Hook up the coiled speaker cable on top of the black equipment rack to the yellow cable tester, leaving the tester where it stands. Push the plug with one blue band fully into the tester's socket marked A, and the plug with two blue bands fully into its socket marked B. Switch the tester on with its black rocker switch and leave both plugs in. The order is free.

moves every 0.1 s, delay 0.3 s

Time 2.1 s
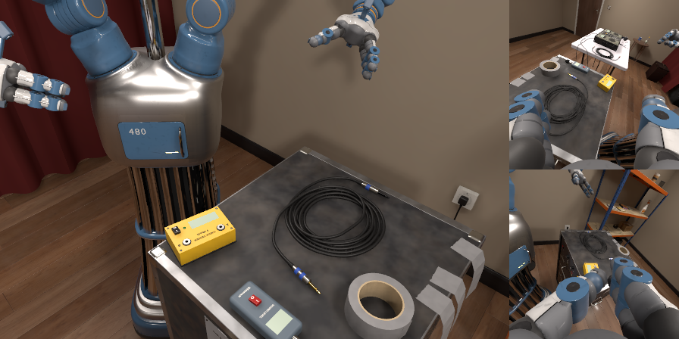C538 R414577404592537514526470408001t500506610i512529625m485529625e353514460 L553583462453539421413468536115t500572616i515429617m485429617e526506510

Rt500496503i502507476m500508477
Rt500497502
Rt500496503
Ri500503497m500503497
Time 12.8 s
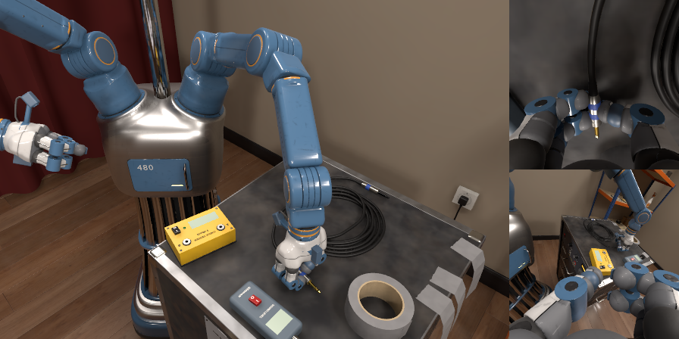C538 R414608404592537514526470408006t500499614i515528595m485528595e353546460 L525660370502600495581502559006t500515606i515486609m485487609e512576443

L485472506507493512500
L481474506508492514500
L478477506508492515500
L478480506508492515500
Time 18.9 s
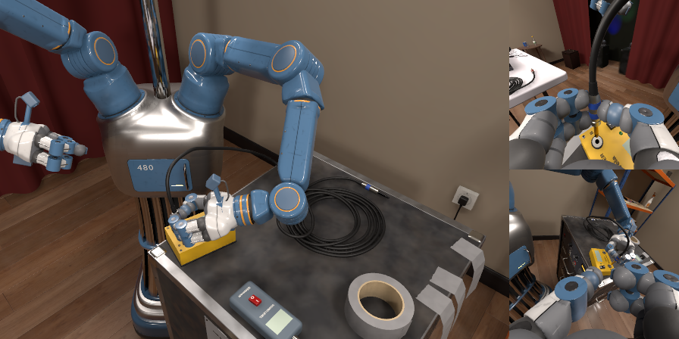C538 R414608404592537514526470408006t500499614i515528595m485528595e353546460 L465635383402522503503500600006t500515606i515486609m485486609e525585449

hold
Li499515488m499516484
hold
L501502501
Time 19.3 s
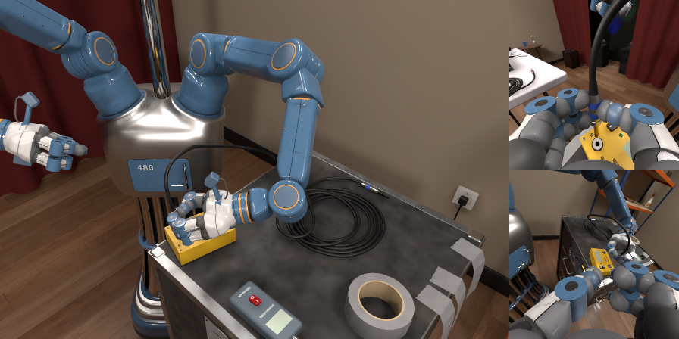C538 R414608404592537514526470408006t500499614i515528595m485528595e353546460 L465635383402522503503500600006t500515606i515486609m485486609e525585449

L502504501501500500500
L502505501501500501500
L501505501
L501505500
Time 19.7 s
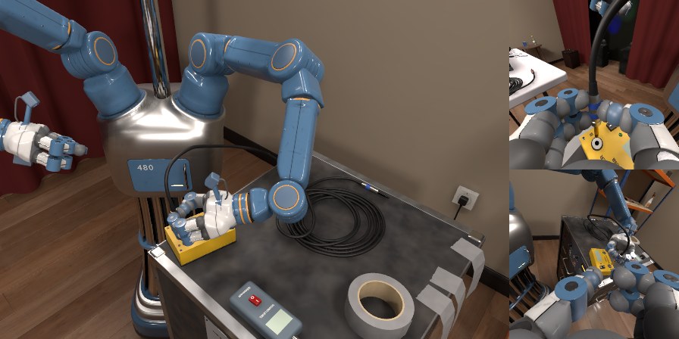C538 R414608404592537514526470408006t500499614i515528595m485528595e353546460 L465636383402522503503500600006t500515606i515486609m485486609e525585449

L501504500
L501504501
L501503501
L501502500
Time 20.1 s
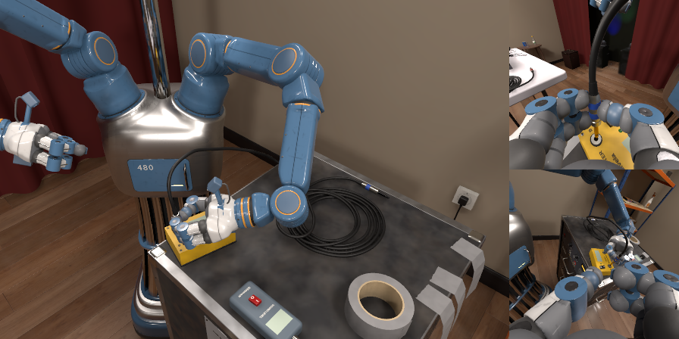C538 R414608404592537514526470408006t500499614i515528595m485528595e353546460 L466638383402521503503499600006t500515606i515486609m485486609e525587448

L501501500
L501501501
L501502501
hold
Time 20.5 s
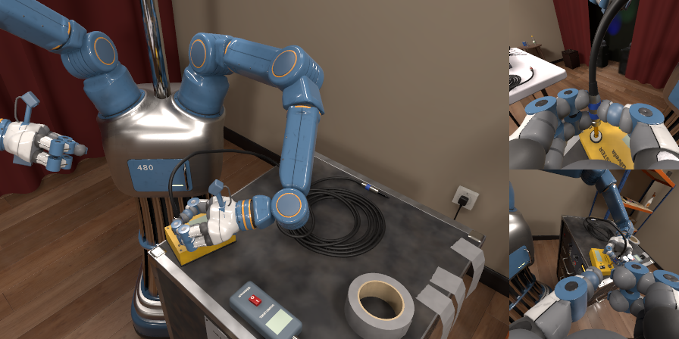C538 R414608404592537514526470408006t500499614i515528595m485528595e353546460 L466639383402521503503499600006t500515606i515486609m485486609e525589448

L500503500
L499503500
L498503501
L498503501
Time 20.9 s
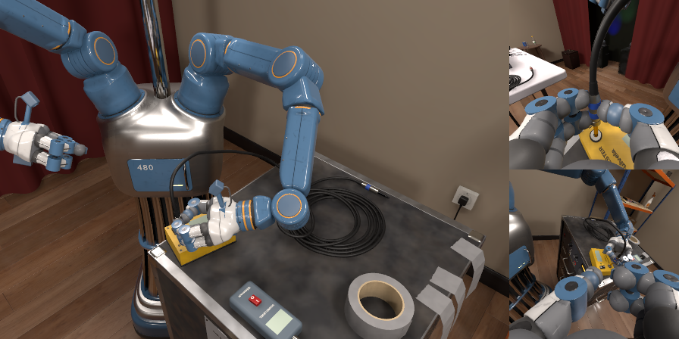C538 R414608404592537514526470408006t500499614i515528595m485528595e353546460 L466640383402521503503500600006t500515606i516486609m485486609e525589448

L500505501501500502500
L502503500500500504500
L501501501500500503500
hold
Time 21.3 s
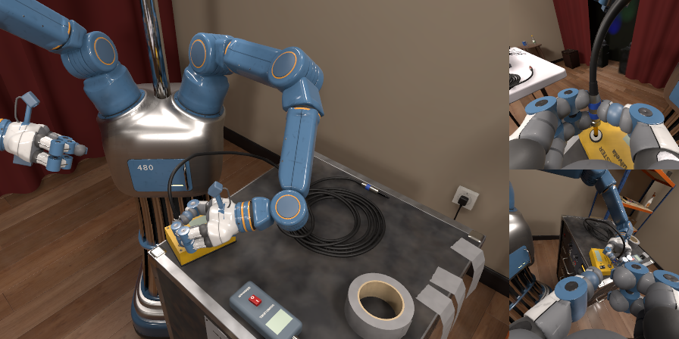C538 R414608404592537514526470408006t500499614i515528595m485528595e353546460 L466641383402521503503500600006t500515606i515486609m485486609e525589448

hold
L501503500501500504500
L503505500501500507500
L503507500500500507500
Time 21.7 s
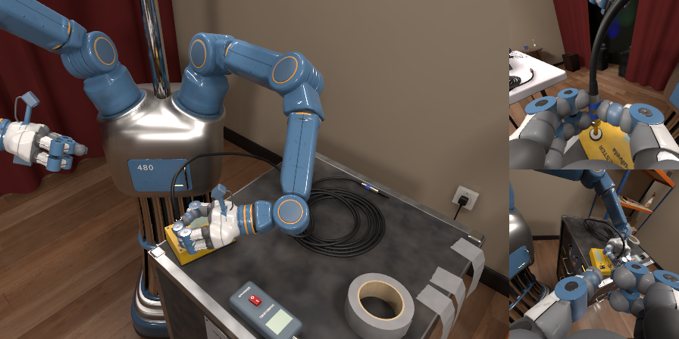C538 R414608404592537514526470408006t500499614i515528595m485528595e353546460 L466641383402517503503500600006t500515606i515486609m485486609e525592448

L502509500500499505500
L500509500
L500508500
L500510500
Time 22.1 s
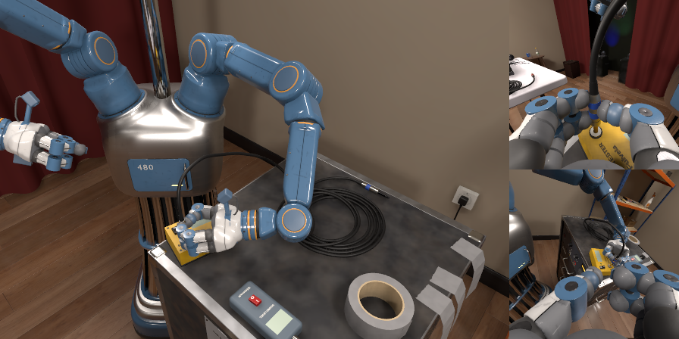C538 R414608404592537514526470408006t500499614i515528595m485528595e353546460 L467643383400509503503500600006t500515606i516486609m485486609e525597447

L500512500
L500513500t500485486i499515488m499515488
L500512500
L500511500
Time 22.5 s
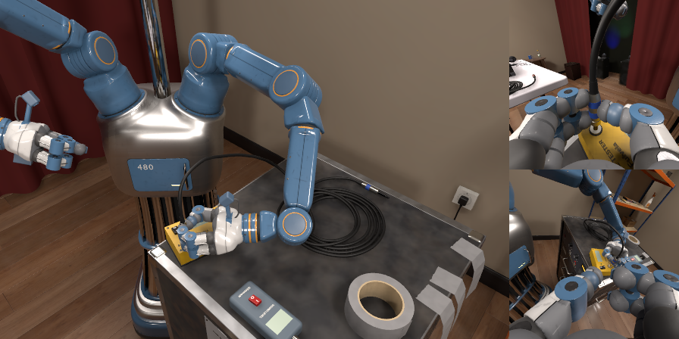C538 R414608404592537514526470408006t500499614i515528595m485528595e353546460 L467644383400507503503500600006t500515606i516486609m486486609e525600447

L499511500
hold
hold
hold
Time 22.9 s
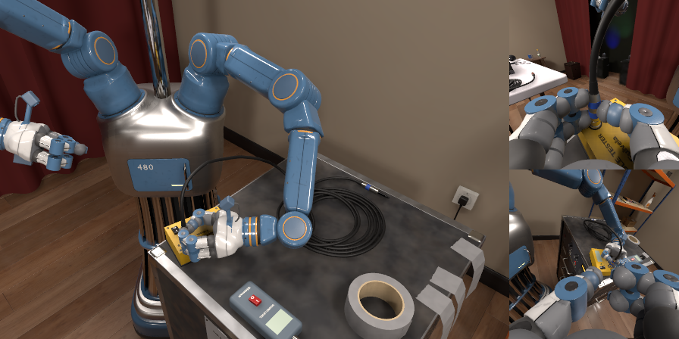C538 R414608404592537514526470408006t500499614i515528595m485528595e353546460 L468647383400507503503500600006t500514606i517486609m486486609e525601447

L499504500
L499500500t500489491i498512491m498512491
L499500500t500496497i499504497m499505497
Lt500501500i501500500m501500500
L499500501t500501500i501499500m501499500
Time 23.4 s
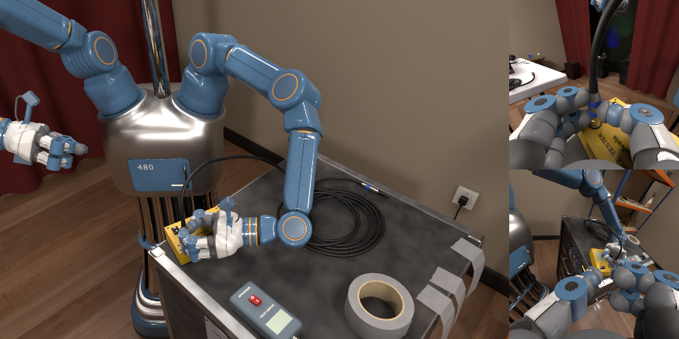C538 R414608404592537514526470408006t500499614i515528595m485528595e353546460 L468647383400507503503500600006t500514605i518486609m487486609e525601447

Lt500502499i500499499m500499499
L499500500t500502500i500498499m500498499
Lt500506500i499493499m499494499
Lt500514502i498488500m498488500
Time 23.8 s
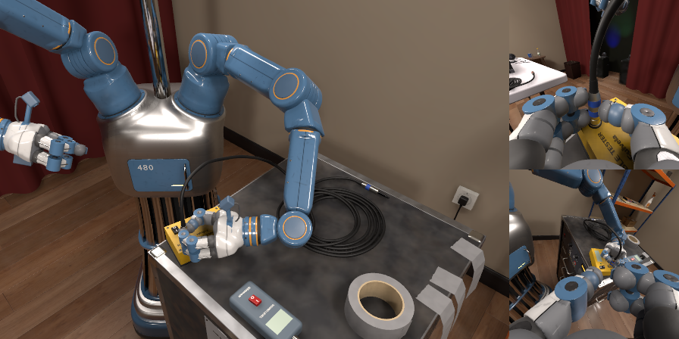C538 R414608404592537514526470408006t500499614i515528595m485528595e353546460 L468647384400508503503499600009t500516606i518484610m488484610e526601447

Lm498490500
Lt500507501
Lt500502501i499497500
hold
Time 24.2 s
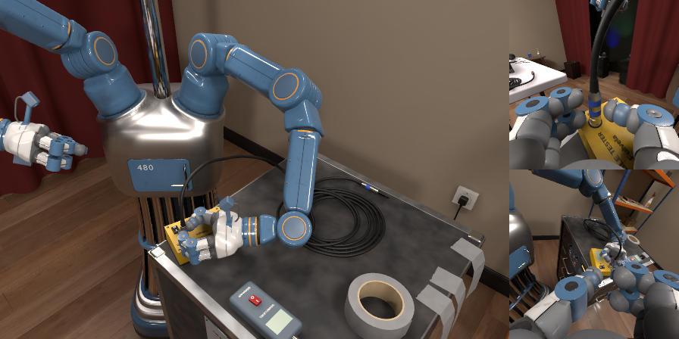C538 R414608404592537514526470408006t500499614i515528595m485528595e353546460 L467647383400508503503499600025t500525607i517477609m486477609e525601447

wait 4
L502499501
L507498500
L513497500
L521495501499501498500
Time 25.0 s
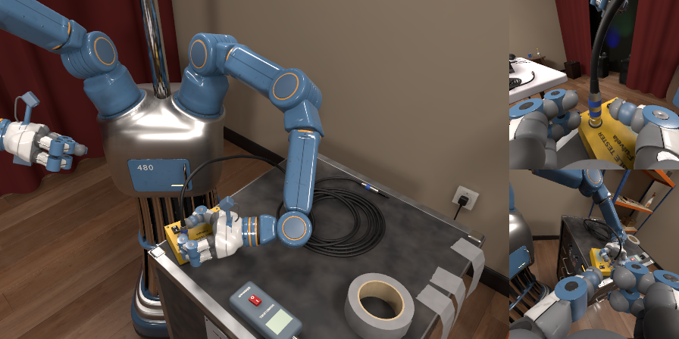C538 R414608404592537514526470408006t500499614i515528595m485528595e353546460 L468647383400508503503500600034t500529608i516473609m485473609e525601447

L529492501498502496500
L535489502496503492500
L538486503494503488500
L537484505493504485500
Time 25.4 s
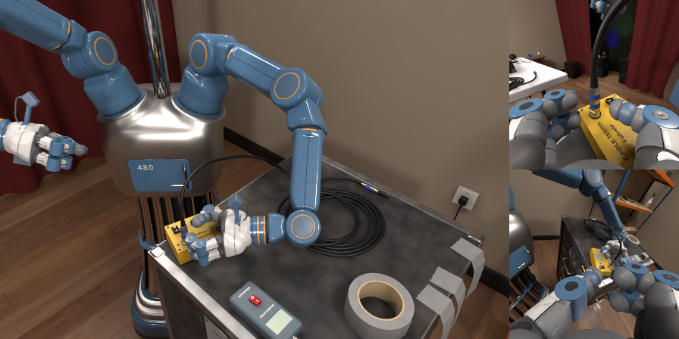C538 R414608404592537514526470408006t500499614i515528595m485528595e353546460 L473646383400509503503500600034t500529608i516473609m485473609e526600448

L536484506493505484500
L534485507493505484500
L532486509492505484500
L532487512492505483500
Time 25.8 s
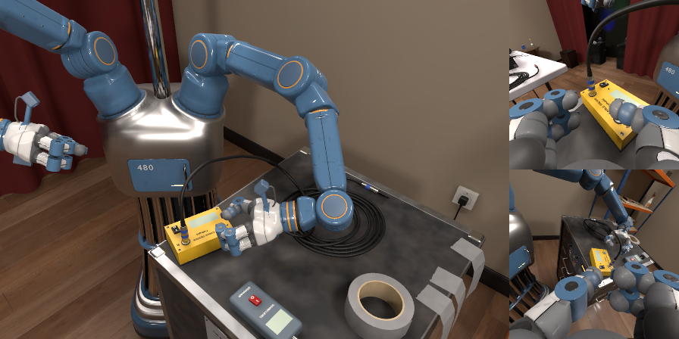C538 R414608404592537514526470408006t500499614i515528595m485528595e353546460 L489640385404526506508507599034t500529608i516473609m485473609e528593450

L532488515493505483500t500497500i500503500m499503500
L532489516493505484500t500498499i500501499m499501499
L532489517493505484500t500492496i500506497m500507497
L533490518493504483500t500497500i500503500m500504500
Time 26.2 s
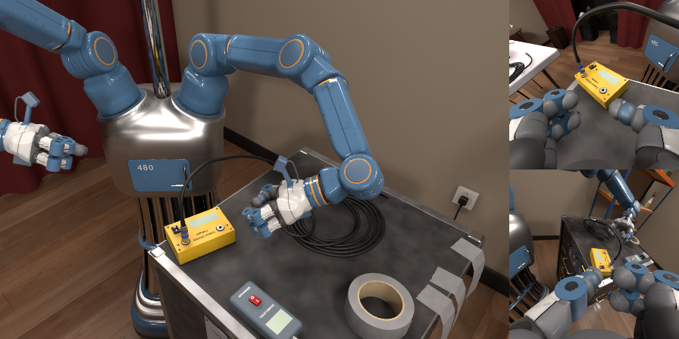C538 R414608404592537514526470408006t500499614i515528595m485528595e353546460 L504634388414550509519516597034t500529608i516473609m485473609e529582454

L533490519492504483500t500495497i500504498m500504498
L532491521492505484500t500501502i500500502m500500502
L532492522493505484500t500498500i500502500m500502500
L532493522493505484500t500493497i500506498m500506498
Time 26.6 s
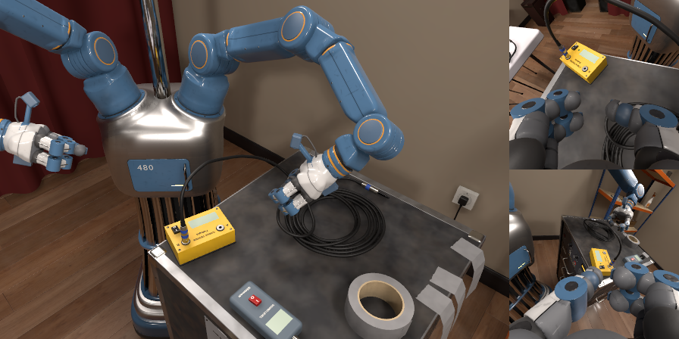C538 R414608404592537514526470408006t500499614i515528595m485528595e353546460 L519629396430571507530520593025t500524606i516477608m485477608e530569461

L532494523493505483500t500499500i500501500m500501500
L532496526493505483500t500503502i500498501m500498501
L532498527493505484500i500497502
L533501529493504484500
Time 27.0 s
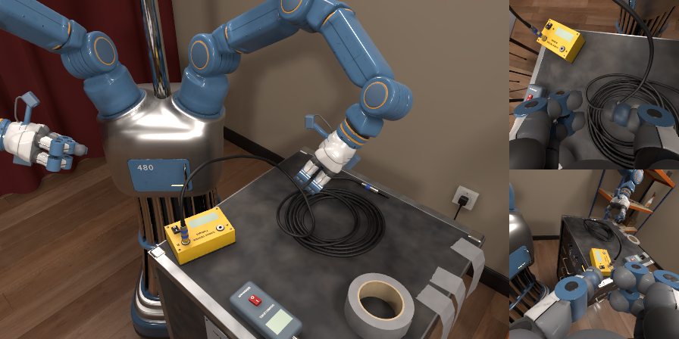C538 R414608404592537514526470408006t500499614i515528595m485528595e353546460 L531626404447585503540522589022t500523606i516478608m485478609e530557471

L533504531493504483500
L532507534493505483500
L532510536492505484500
L532515537492505484500
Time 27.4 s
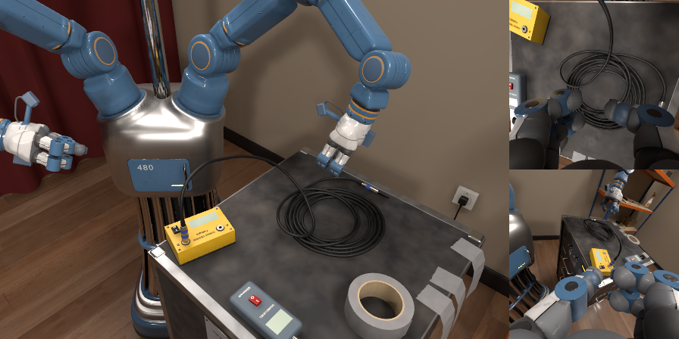C538 R414608404592537514526470408006t500499614i515528595m485528595e353546460 L548625417473596495553519583023t500523608i516478609m485478609e528546483

L531520535493504484500
L529525528494504485500
L525529520494504486500
L519530510495503489500
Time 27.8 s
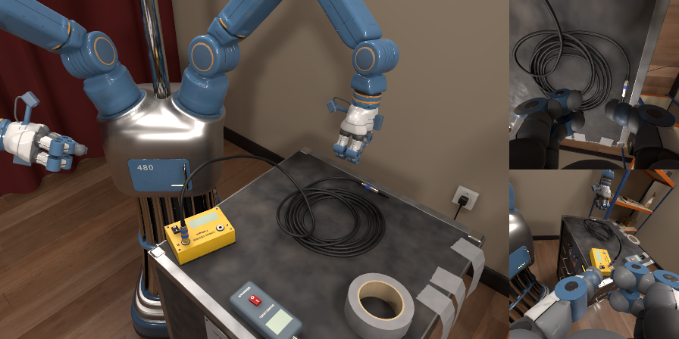C538 R414608404592537514526470408006t500499614i515528595m485528595e353546460 L562630432496599485563514576024t500524608i516478609m485477609e524538495

L512527502496502492500
L507521497498501495500
L503515496499500497500
L501508498
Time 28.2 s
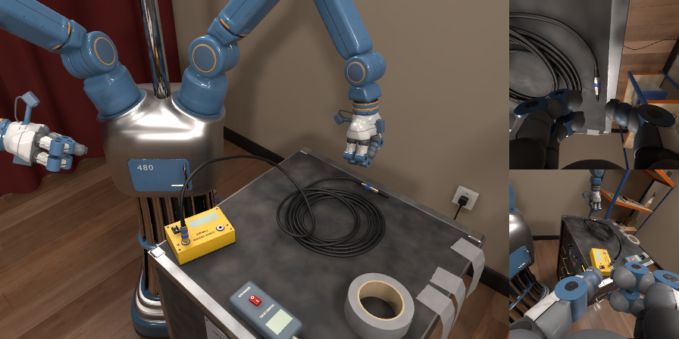C538 R414608404592537514526470408006t500499614i515528595m485528595e353546460 L573642442515596476570507571024t500524608i516478609m485477609e526539498

hold
hold
hold
hold
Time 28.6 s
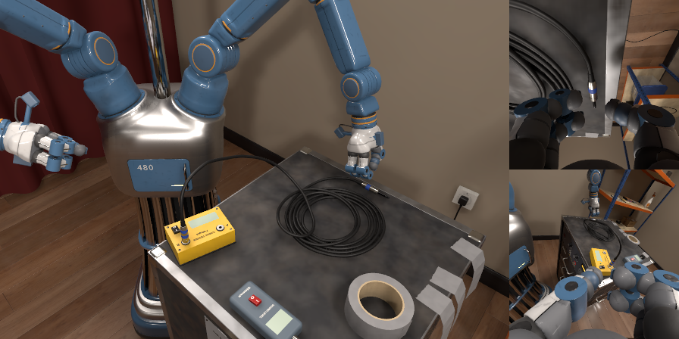C538 R414608404592537514526470408006t500499614i515528595m485528595e353546460 L575649440520594473571505570024t500524608i516478609m485477609e528542495

L502503498503500502500
L503506496506500505500
L502510495509500507500
L502512494510499508500
L503514494510499507500
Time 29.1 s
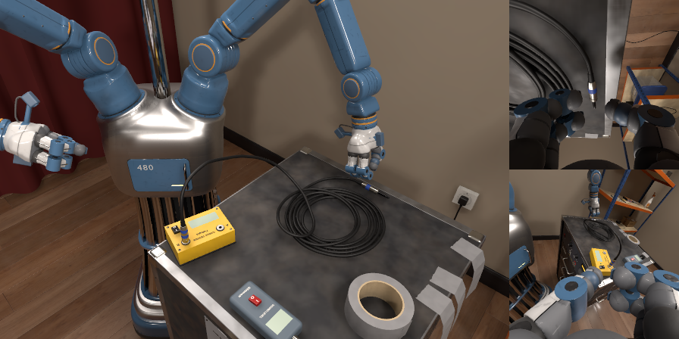C538 R414608404592537514526470408006t500499614i515528595m485528595e353546460 L575650440519595475571505571024t500524608i516478609m485477609e529543494

L502514495508499506500
L501513497505500504500
L501511500503500502500
L500508501
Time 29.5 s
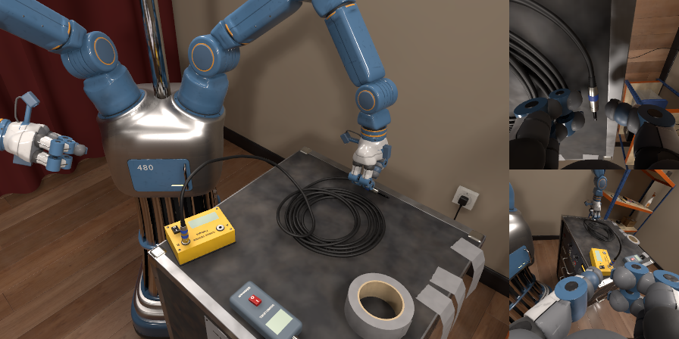C538 R414608404592537514526470408006t500499614i515528595m485528595e353546460 L576655438508599489570502572024t500524608i516478609m485477609e534550488

L500505500
L500503500
L500503501
hold
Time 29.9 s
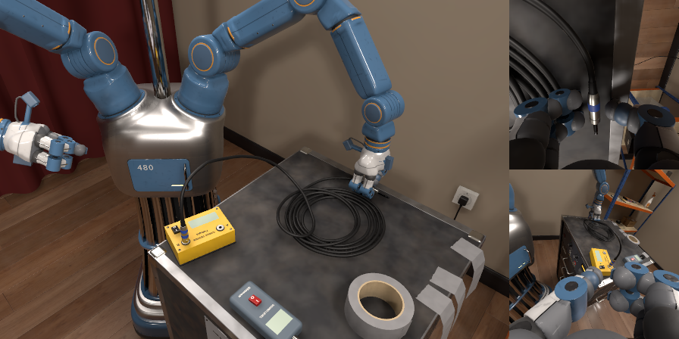C538 R414608404592537514526470408006t500499614i515528595m485528595e353546460 L577660437504600495569501572024t500524608i515478609m485477609e536555484

L500503501
L500503501501500500500
hold
hold
hold
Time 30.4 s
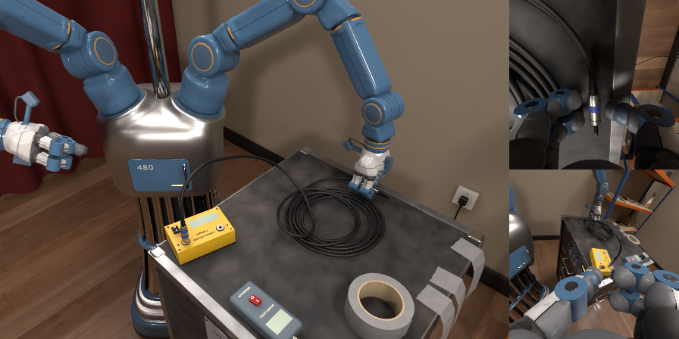C538 R414608404592537514526470408006t500499614i515528595m485528595e353546460 L576660437504600494569502572024t500524608i515478609m485477609e536555484

L500502501t500497500i500502500m500502500
Lt500495500i500504500m500505500
Lt500495500i500505500
L501502501t500495500i500505500m500505500
Lt500495500i500505500m500505500
Lt500495500i500501499m500505500
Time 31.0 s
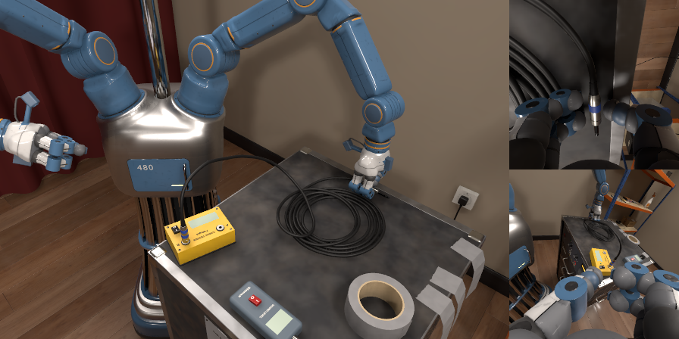C538 R414608404592537514526470408006t500499614i515528595m485528595e353546460 L576660437503600494569502572020t500521608i515479609m485480609e536555484

Lt500495500m500505501
Lt500499499i500503498m500502500
Lt500497498i500506498m500503498
hold
